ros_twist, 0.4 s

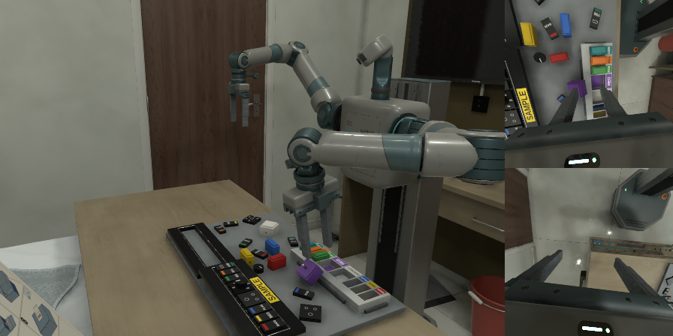R 383 -501 255, 0 0 -100, 0 100 0, 128. L 531 373 98, -19 -3 -98, -97 -13 19, 54. Base. Camera 1018 1086 545, -39 -88 -28, -92 40 1

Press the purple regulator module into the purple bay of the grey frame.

right_twist: {linear: {x: 0.000, y: 0.000, z: 0.000}, angular: {x: 0.00, y: 0.00, z: 0.00}}
right_gripper: {position: 0.128}
left_twist: {linear: {x: 0.101, y: 0.023, z: -0.028}, angular: {x: -0.10, y: 0.80, z: 0.02}}
left_gripper: {position: 0.054}
cmd_vel: {linear: {x: 0.000, y: 0.000}, angular: {z: 0.000}}
